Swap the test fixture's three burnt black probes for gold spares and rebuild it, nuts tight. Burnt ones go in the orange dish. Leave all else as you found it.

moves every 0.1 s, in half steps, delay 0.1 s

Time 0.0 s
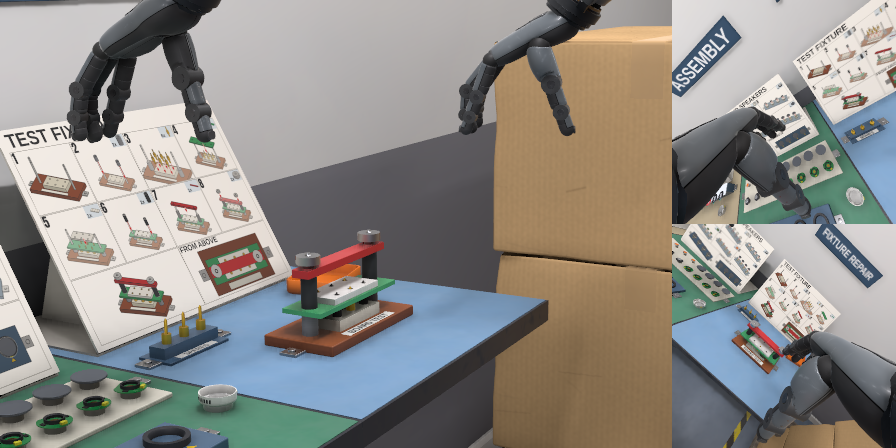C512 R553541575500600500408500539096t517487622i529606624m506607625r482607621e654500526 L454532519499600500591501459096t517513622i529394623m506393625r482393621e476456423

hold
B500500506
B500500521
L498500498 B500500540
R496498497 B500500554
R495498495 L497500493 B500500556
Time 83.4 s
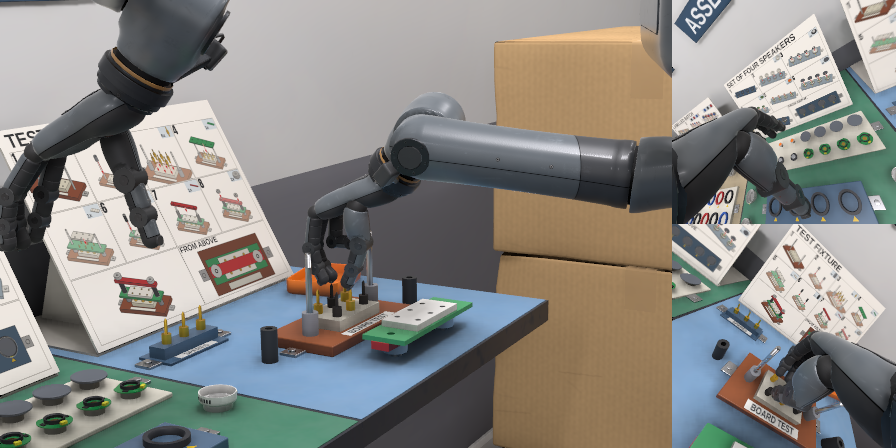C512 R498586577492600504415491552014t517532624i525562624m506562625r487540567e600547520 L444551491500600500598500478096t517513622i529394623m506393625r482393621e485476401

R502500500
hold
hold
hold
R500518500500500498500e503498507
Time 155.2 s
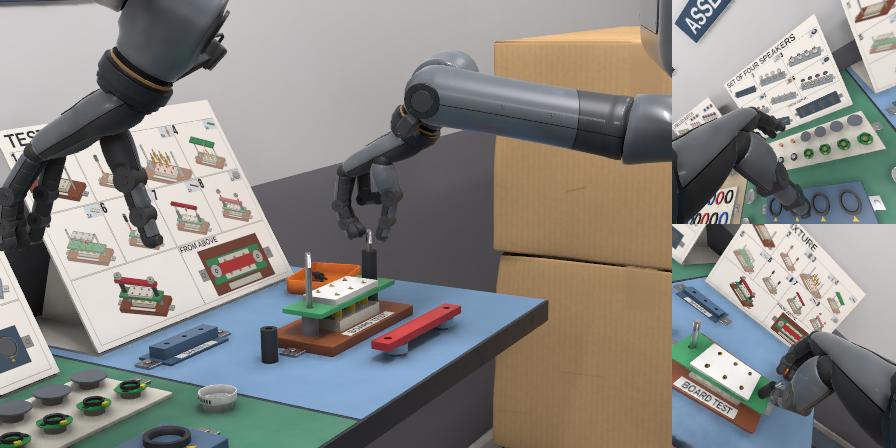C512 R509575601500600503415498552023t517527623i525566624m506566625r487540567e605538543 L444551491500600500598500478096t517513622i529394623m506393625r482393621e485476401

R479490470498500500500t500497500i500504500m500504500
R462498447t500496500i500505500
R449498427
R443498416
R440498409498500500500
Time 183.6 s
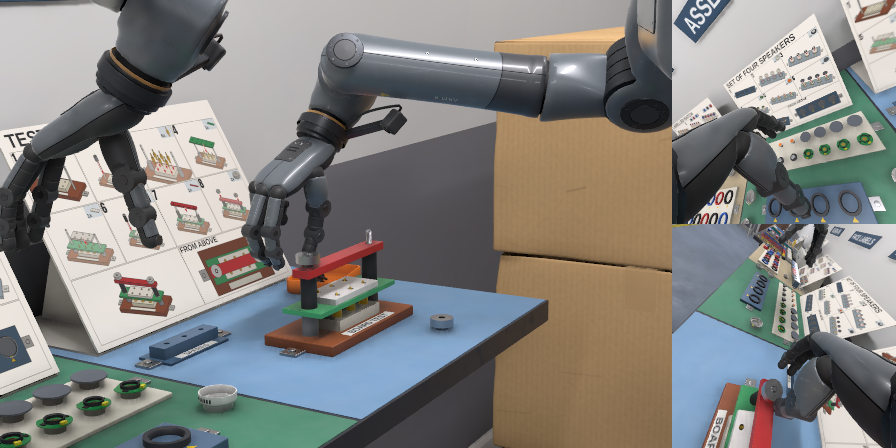C512 R488577568499600500426500433046t510513623i526576625m506576625r487540566e588528561 L444551491500600500598500478096t517513622i529394623m506393625r482393621e484476401

R497500453500482500500t508500500 L501500496
R478500460500482498500t507504500
R465500476498482498500t505507500 L496502497
R460500496498480500500t501509500 L496502497
R467498517500480502500t497510500
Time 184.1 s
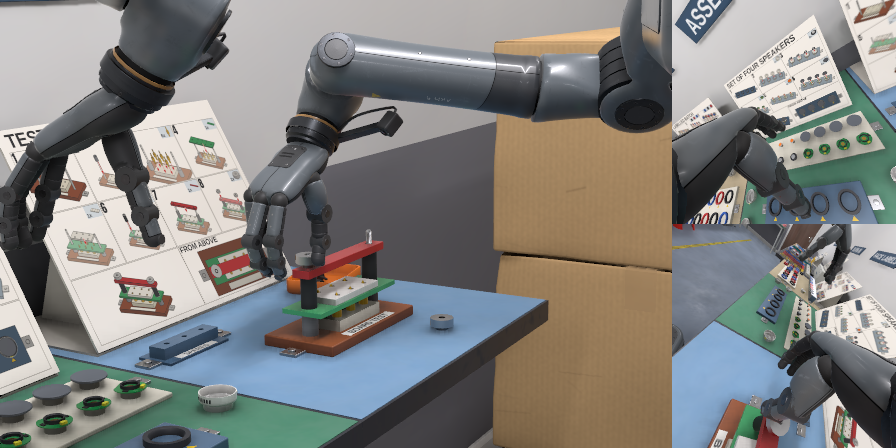C512 R484577560501600499438500421048t527512624i526576625m506576625r487540566e581528561 L444551490499600500598501478096t517513622i529394623m506393625r482393621e484476401

R478500535502482502500t491508500
R500502540500482500500t493501500
R522502538500482500500t493498500 L501500504
R539502524500488500500t495494500
R547502512t498491501 L504496503
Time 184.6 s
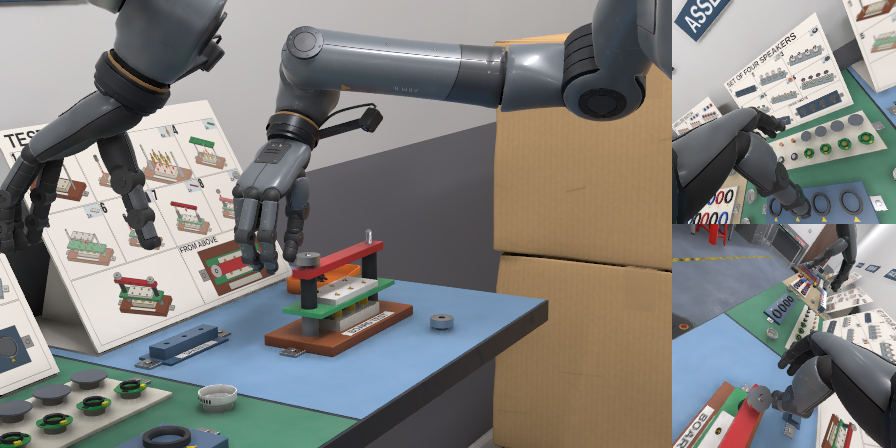C512 R483577567499600500451499413035t512525622i526576625m506576625r487540566e577525564 L443552490500600500598500478096t517513622i529394623m506393625r482393621e485476401

R538502504500500498500t502489501
Rt506491501
Rt508497501
R499500496t507499501 L499500496
R497500495t504502501
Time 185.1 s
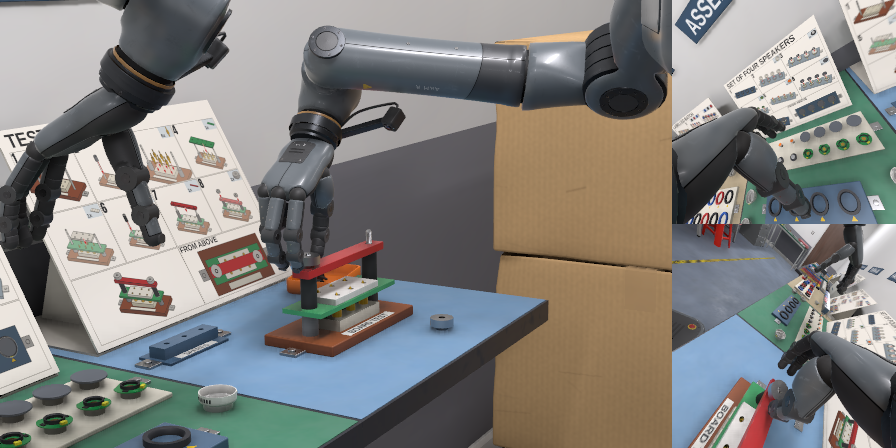C512 R489577568500600500451500413047t516512624i526576625m506576625r487540566e581525564 L444551491499600500598501478096t517513622i529394623m506393625r482393621e484475401

R505502483t501505500 L498502500
R511502467t499506500 L500500500
R501502458t500509499
R483500457t500511499
R464500470500500500500t499513499
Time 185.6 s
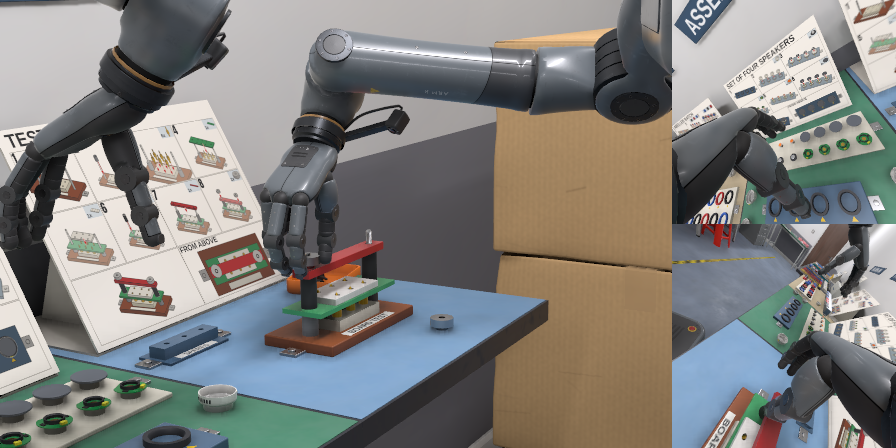C512 R489578561500600500451500413048t519512624i526576625m506576625r487540566e583526563 L444551491499600500597501478096t517513622i529394623m506393625r482393621e484476401

R451498490t497512499
R448500508 L496504499
R460502520t499499500
R491500543t500496501 L504498503
R521496560t500495501
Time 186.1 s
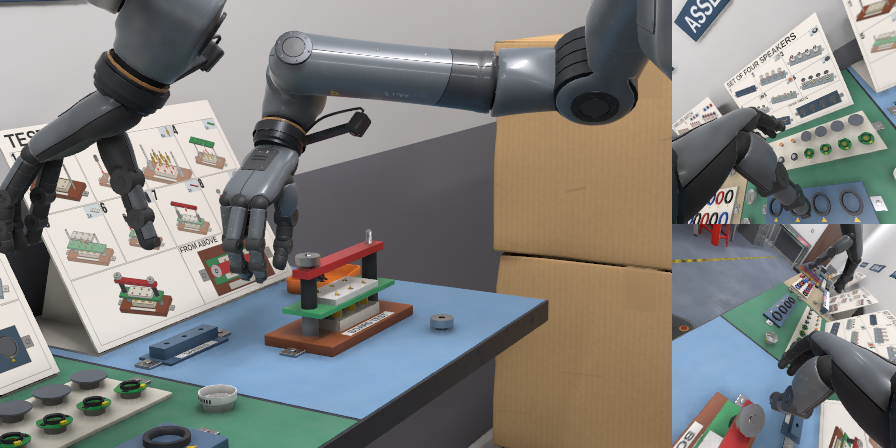C512 R479578564501600500451500413038t517521623i526576625m506576625r487540566e572525563 L443552490500600500598500478096t517513622i529394623m506393625r482393621e485476401

R550498545 L504498503
R564502516t500503500i500496500m500497500
R546502503t501506500i499494500m500495500 L500500500
Rt501502500m500495500 L501498496
Ri499494500m500495500 L499500496
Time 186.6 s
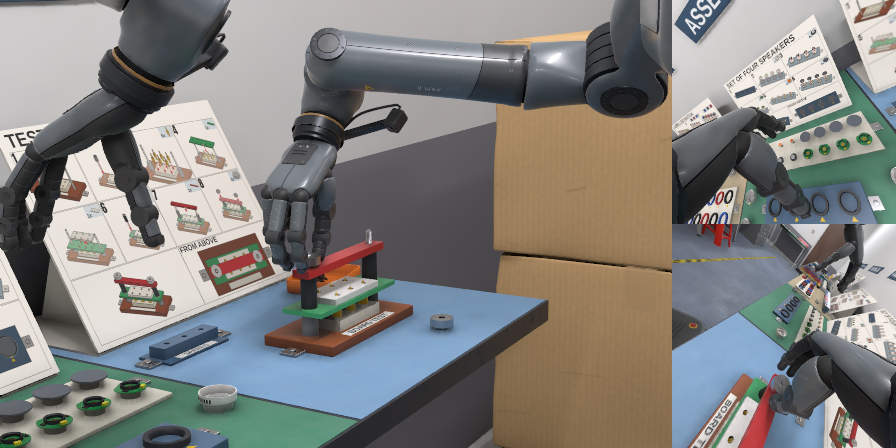C512 R490578570500600500451500413033t517522624i526571625m506572625r487540566e582524565 L444551491500600500598500478096t517513622i529394623m506393625r482393621e485476401

Ri499494500m500495500
Ri499494500m500495500
Ri499493500m500495500
Ri499493500m500495500
Ri499493500m500495500
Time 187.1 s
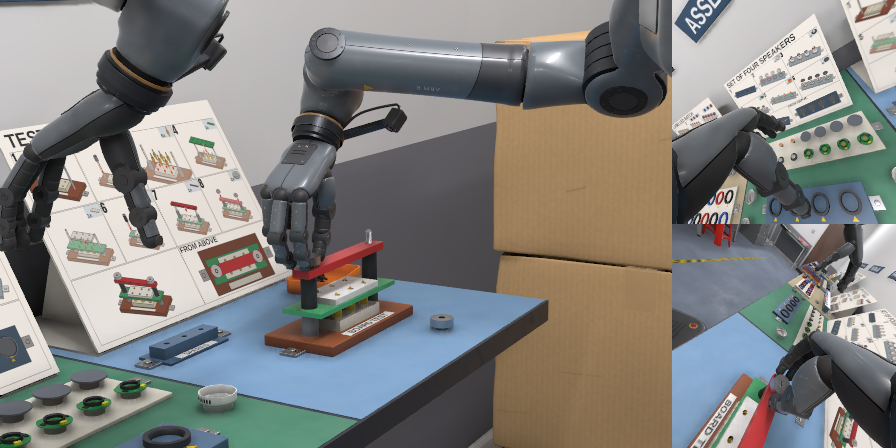C512 R490578570500600500451500413027t517520624i525562625m506565625r487540566e581524565 L444551491500600500598500478096t517513622i529394623m506393625r482393621e485476401

Ri500497500m500495500
Ri500499499m500495500
Rm500495500
Rt501510498i499493498m500497498
R502500502500504500500t502522495i499487496m500492496r500500498
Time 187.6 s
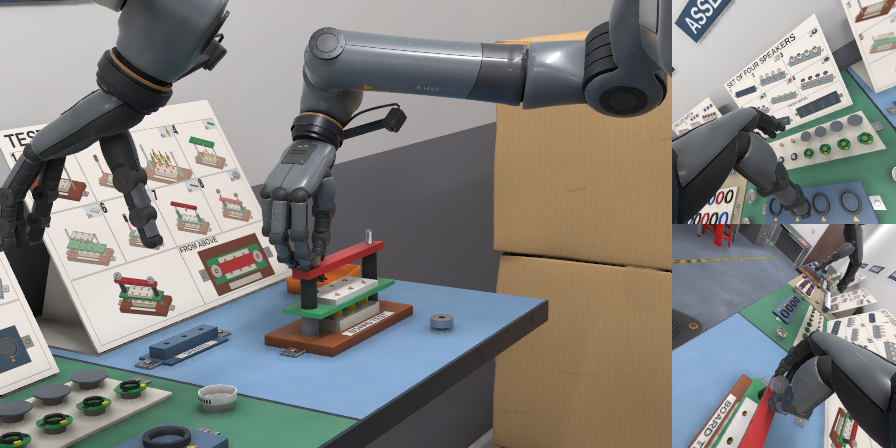C512 R490578570500600500451500413023t517520624i525561625m506560625r487540566e581524565 L444551491500600500598500478096t517513622i529394623m506393625r482393621e485476401

R502500502500524500500t503532491i498482494m500487493r500500497
R500500502500542500500t503535488i498480492m500484492
R500500502500550500500t504537486i498479491m500482490r500500497
R500500502500554502500t506537486r500500497
R500500502502554502500
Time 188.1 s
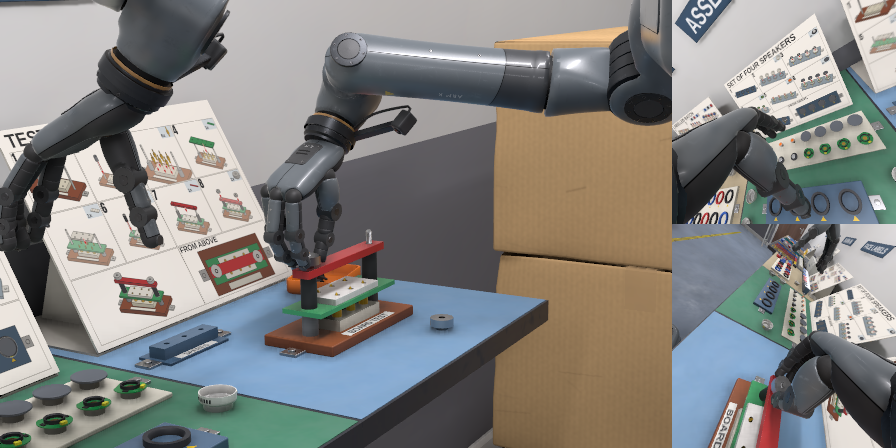C512 R490578570500600500423500436019t514524623i524558625m506561625r487541562e590527562 L444551490500600500598500478096t517513622i529394623m506393625r482393621e485476401

R500500502502554500500r500500497
R502500502500554500500
R502500502500554500500
R502500502500554500500t509536486r500501498e521528459
R504500503500550500500
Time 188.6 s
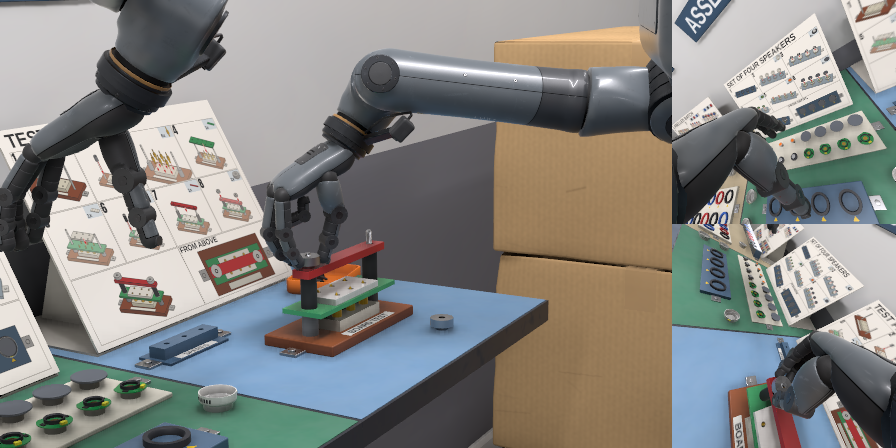C512 R489578570500600500402500481019t513524623i524558625m506561625r487541559e598533554 L444551490500600500598500478096t517513622i529394623m506393625r482393621e485475401

R504500501502538500500
R504500501502526500500t511535486m500479489r500501498
R504500501500520500500
R504500501500520500500
R506500501500520498500
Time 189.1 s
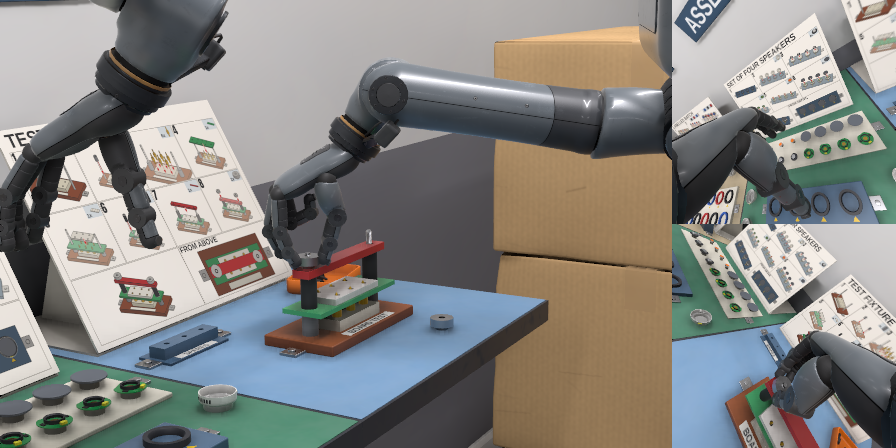C512 R489578570499600500400499507019t514525623i524558625m506562625r486542556e599537547 L443552491500600500598500478096t517513622i529394623m506393625r482393621e485475401

R506500501500518498500
R502498500500496500500
hold
hold
R502498500500502500500
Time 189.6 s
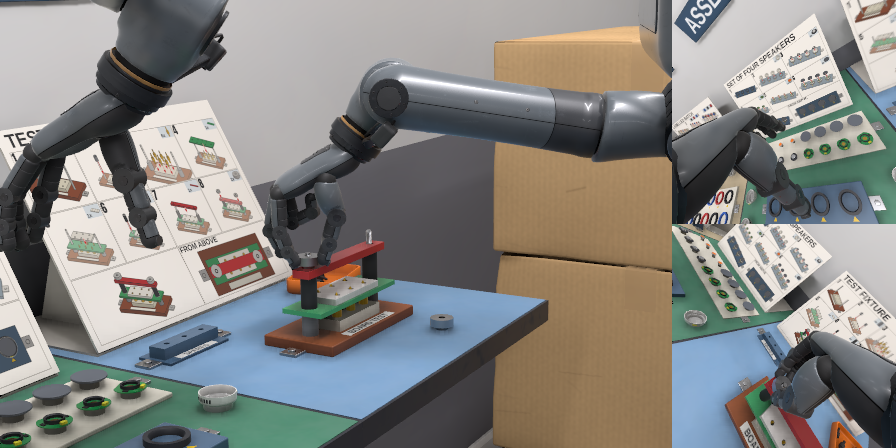C512 R489578570499600500400499508019t515525623i524558625m506562625r486542556e599538547 L444552491500600500598500478096t517513622i529394623m506393625r482393621e485475401

hold
Rt507527491i499485494m500484492
Rt503510498i500495498m500494498
Rt500499500i500501500m500501500
Rt500499500i500501500m500501500
Rt500499500i500501500m500502500
